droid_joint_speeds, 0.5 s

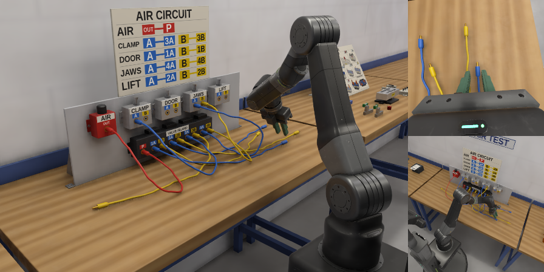R joints 15 37 87 -37 52 91, 551 -295 58, 5 -50 -87, -100 -10 0, 26. Torso joints 353. Base. Camera -362 846 555, 73 -59 -34, -64 -77 -1

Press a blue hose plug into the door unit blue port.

[0.01, 0.01, -0.01, 0.00, 0.00, 0.02, 0.77, 0.000, 0.000, 0.000, 0.000]
